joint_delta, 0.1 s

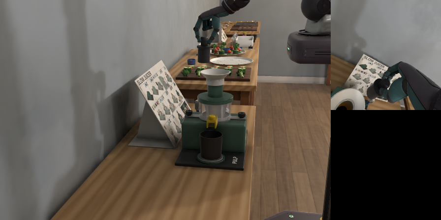R joints -16 10 11 134 78 -30 -51, 456 103 404, 21 -4 -98, 96 -19 21, 20, tips 15 28 124, 24 63 125, 6 64 125, -10 43 56, -22 42 51. Torso joints 841. Base. Camera 246 1559 603, 23 -92 -30, -97 -24 -3

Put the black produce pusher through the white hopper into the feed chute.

R421504560513597411512485t502519494i499491497m500492497r500500500l500500500 B500500500
